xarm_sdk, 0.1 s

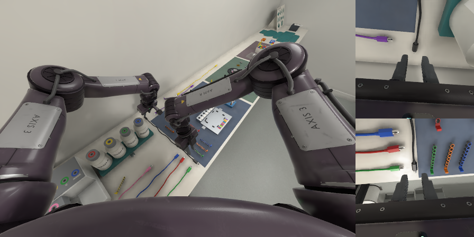R 377 -67 92, -25 -28 -93, 74 -68 0, 26. L 630 201 92, 25 28 -93, -74 68 0, 26. Base. Head 0 52. Camera 134 1 673, 61 0 -79, 0 -100 0
right.set_servo_cartesian([377.2, -66.7, 91.9, 179.9, 22.2, 47.4])
right.set_gripper_position(197)
left.set_servo_cartesian([630.4, 200.6, 91.9, 179.7, 21.8, -132.7])
left.set_gripper_position(201)
base.move(0.0, 0.0, 0.0)
head.move(0.0, 52.0)

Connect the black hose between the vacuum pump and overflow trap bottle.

right.set_servo_cartesian([376.5, -66.9, 81.4, 179.9, 22.2, 46.4])
left.set_servo_cartesian([629.7, 200.2, 81.9, 180.1, 22.1, -133.5])
base.move(-0.1, 0.1, 0.0)
